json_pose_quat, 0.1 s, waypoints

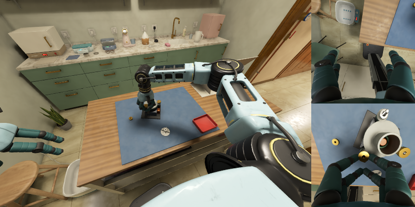R 505 -184 121, 0 1 -100, -11 -99 -1, 17, tips 18 -15 130, 19 18 131, -19 6 127, -19 -6 127. L 352 213 296, 0 0 -100, 0 -100 0, 112, tips 19 66 131, 19 -66 131, -19 -66 131, -19 66 131. Base. Head -28 47. Camera 124 -38 585, 60 -33 -73, -47 -88 0
{"right": {"position": [0.505, -0.184, 0.121], "rotation": [0.003, -0.999, 0.053, 0.001], "gripper": 0.017, "thumb": [0.018, -0.015, 0.130], "index": [0.019, 0.018, 0.131], "middle": [-0.019, 0.006, 0.127], "ring": [-0.019, -0.006, 0.127]}, "left": {"position": [0.352, 0.213, 0.296], "rotation": [0.000, 1.000, 0.000, -0.001], "gripper": 0.112, "thumb": [0.019, 0.066, 0.131], "index": [0.019, -0.066, 0.131], "middle": [-0.019, -0.066, 0.131], "ring": [-0.019, 0.066, 0.131]}, "base": [0.000, 0.000, 0.000], "head": [-0.494, 0.812]}

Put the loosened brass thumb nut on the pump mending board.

{"right": {"position": [0.506, -0.184, 0.127], "rotation": [0.003, -0.998, 0.059, 0.000], "gripper": 0.003, "thumb": [0.018, -0.004, 0.125], "index": [0.019, -0.001, 0.123], "middle": [-0.019, -0.003, 0.123], "ring": [-0.019, 0.002, 0.123]}, "head": [-0.491, 0.812]}
